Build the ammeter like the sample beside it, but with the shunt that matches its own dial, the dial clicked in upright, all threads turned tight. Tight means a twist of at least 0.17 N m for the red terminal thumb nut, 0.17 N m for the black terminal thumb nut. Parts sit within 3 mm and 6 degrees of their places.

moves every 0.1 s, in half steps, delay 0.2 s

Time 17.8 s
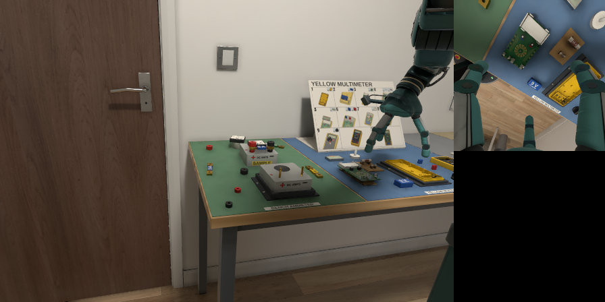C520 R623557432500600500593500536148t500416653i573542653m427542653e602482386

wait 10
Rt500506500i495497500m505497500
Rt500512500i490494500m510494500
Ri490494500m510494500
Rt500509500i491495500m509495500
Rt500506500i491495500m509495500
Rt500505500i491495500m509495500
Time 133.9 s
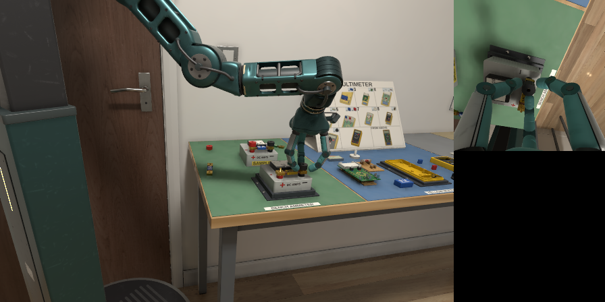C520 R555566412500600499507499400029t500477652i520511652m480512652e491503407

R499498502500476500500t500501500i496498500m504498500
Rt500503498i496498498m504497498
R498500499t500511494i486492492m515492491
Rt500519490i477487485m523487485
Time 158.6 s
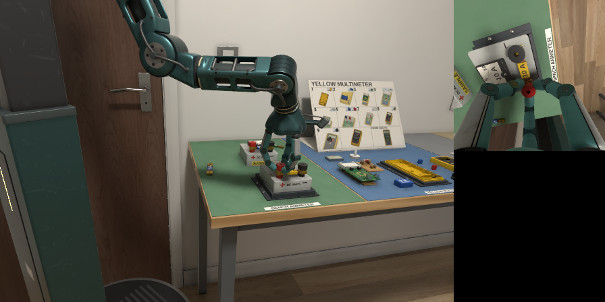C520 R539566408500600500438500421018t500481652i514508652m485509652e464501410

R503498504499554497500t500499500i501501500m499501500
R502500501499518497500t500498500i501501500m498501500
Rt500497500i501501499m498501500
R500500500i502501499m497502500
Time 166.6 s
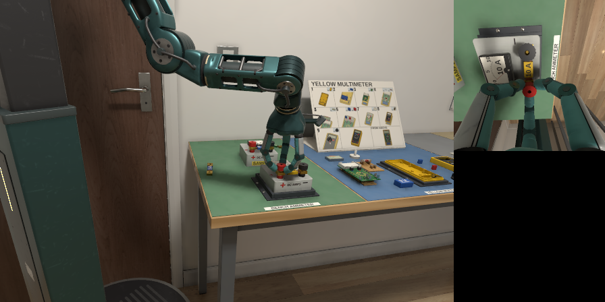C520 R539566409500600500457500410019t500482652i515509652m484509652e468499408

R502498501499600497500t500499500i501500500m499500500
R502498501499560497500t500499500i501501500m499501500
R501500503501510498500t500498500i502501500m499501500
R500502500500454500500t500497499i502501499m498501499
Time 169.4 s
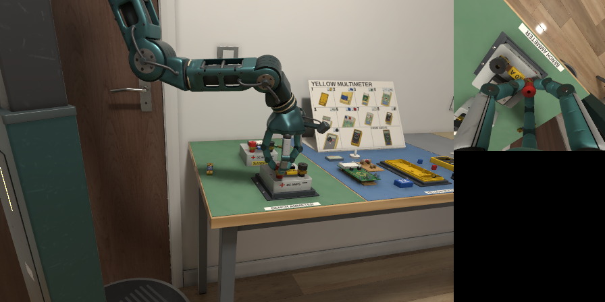C520 R539566408499600500407499463020t500481653i515509653m483510653e458504413

R498500499500420500500t500496500i502501499m497502500
R501500498500396500500t500498500m498501500
R503500499500388500500t500499500
R503500499500386500500i502501500
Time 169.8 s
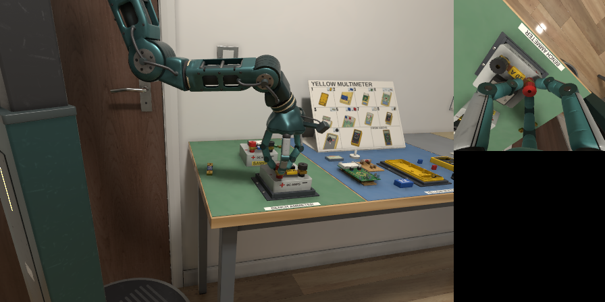C520 R539566409500600500414500449026t500478652i518510652m481511652e459503412

R503500499501386498500t500499500
R501498498500386500500
R500498500500388500500t500501500i499499500m501500500
R500500500500388500500t500504500i496498500m504498500
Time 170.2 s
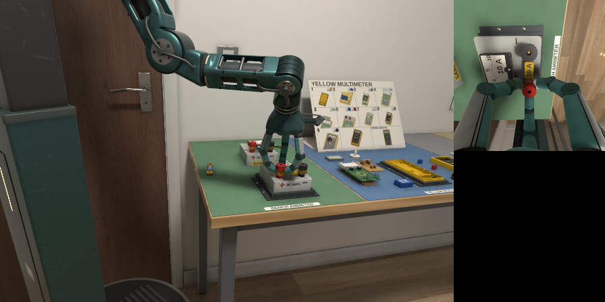C520 R539566409501600499480500402029t500477652i520511652m480512652e472497407

R500500500499390502500
R501498503501424503500t500504500i496498500m504498500
R501498503t500499500i496498500m504498500
R500500500500532500500t500499500i496498500m499500500
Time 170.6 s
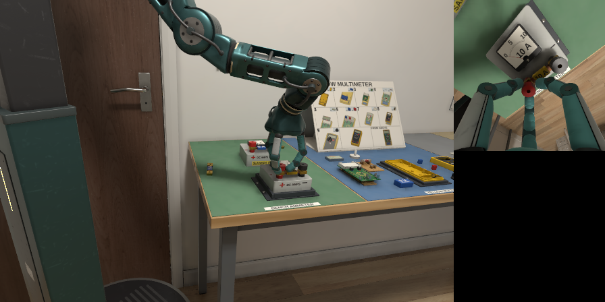C520 R539566408501600500558499418024t500479652i518510652m482510652e488487406

R501500498498582499500i496497500
R498500499500608500500t500505499i496498498m505497498
R497500501501614498500t500509497i492495495m511494495
R497500501501614498500t500513495i487493492m515491493
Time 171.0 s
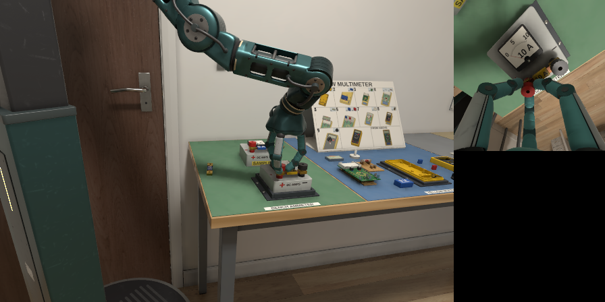C520 R540566408500600500536500407022t500478653i514508653m482510653e482491406

R499500502501614498500t500511495
R499500502501614498500m514492493
R499498502501612498500t500508496i489494494m512493494
R499498502500612500500t500503499i495497498m505497498
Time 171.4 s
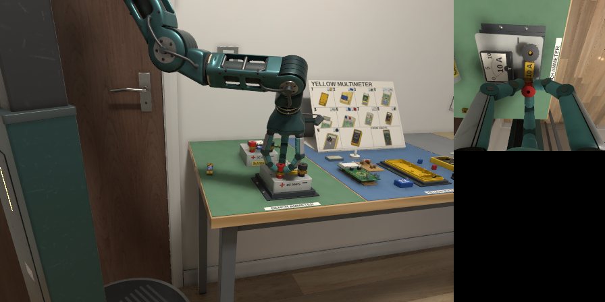C520 R539566408500600500465499406019t500481652i514508652m484509652e470499408

R501498503498608499500t500499500i501500500m499500500
R503498504499578497500t500499500m499501500
Rt500498500i501501500m498501500
R502500501499508497500t500498500i501501499m498501500
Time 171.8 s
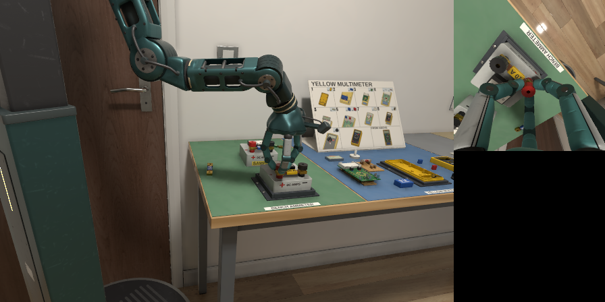C520 R539566408499600500408499461020t500480652i515508653m483510653e458504413

Rt500497500i502501499m497502500
hold
Rm499501500
R497500501499468502500i502501500
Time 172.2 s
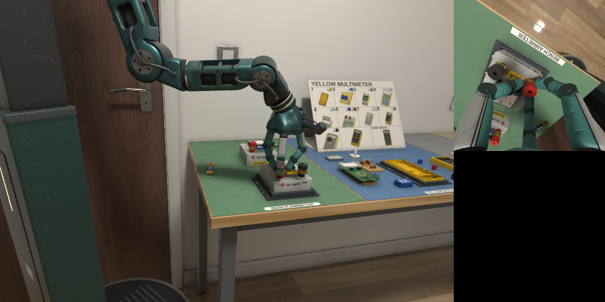C520 R539566409501600500403501475026t500478652i517510653m481511653e457504414

R497500501499426502500i502501500
R501500498500398500500
R504500497500390500500
R504498497500386500500
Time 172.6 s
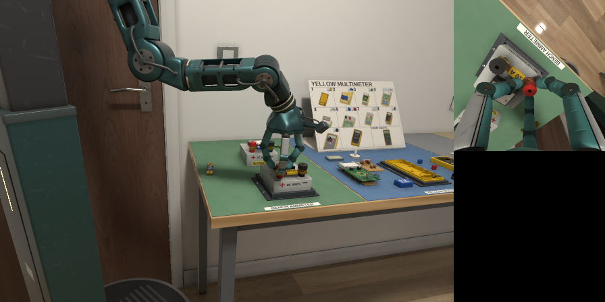C520 R539566409500600499417500444030t500477652i520511652m479512653e461503411

R503498499500386500500
R500500500500388500500
R500500500502388501500m501499500
R500500500502386501500t500504500i496498500m505497500
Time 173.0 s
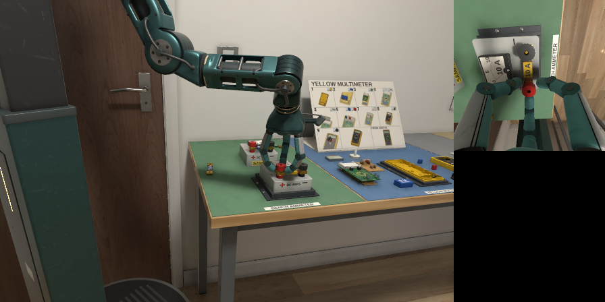C520 R539566408500600499476499403030t500477652i520512652m480512653e471498408

R502498501500386500500
R501498503500416500500t500504500m505497500
R499498502500462500500t500499500i496498500m505497500
R500500500500520500500t500499500i496498500m501499499
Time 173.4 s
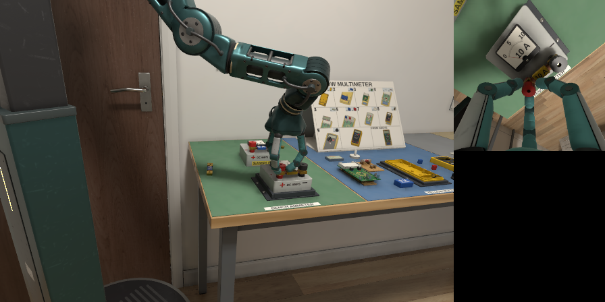C520 R539566408501600500555500417024t500479652i518510652m483510653e487487406

R500500500500572500500i496498500
R500500500500604500500t500504499i497498498m507496497
R497500501500612500500t500509497i493496496m512493495
R497500501500614500500t500512495i488493492m517490492
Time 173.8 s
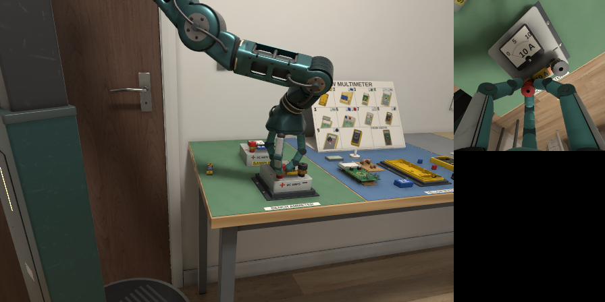C520 R539566408501600500549500413022t500478653i515509653m483510653e486488406

R499500502501614498500
R499500502501614498500i488493493
R499500502501614498500m515492492
R501500503501612498500t500505498i494497497m507496497
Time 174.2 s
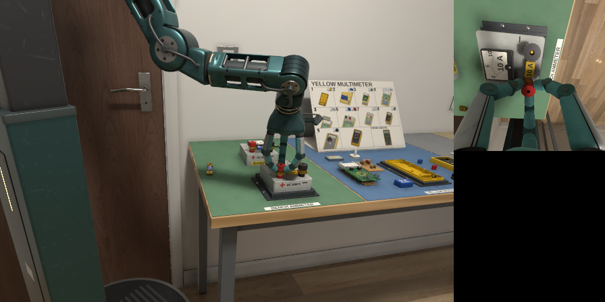C520 R539566408500600499459499409019t500481652i514508652m485509653e467500409

R501498503498610499500t500499500i500500501m499500500
R501498503499584497500i501500500
R504500502499542497500t500499500i501501500m498501500
R502500501498488499500t500498500i501501499m498501500
